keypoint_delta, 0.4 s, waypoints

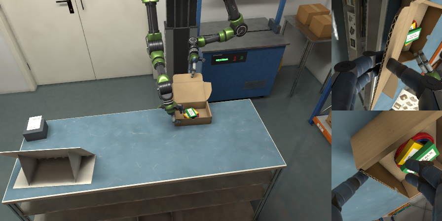R 63 1183 1176, 51 85 14, 31 -34 89, 52, tips 0 -35 145, 12 34 147, -12 34 147. L 152 1080 1473, -13 80 -59, 19 -57 -80, 0, tips 0 7 144, 12 -5 145, -12 -9 146. Base. Camera 2055, -2 69 72, 100 3 0

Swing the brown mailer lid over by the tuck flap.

R500500500501498504499501496t500500500i500500500 L502503495496515521496512523t500475483i500521488m500525487 B500500500
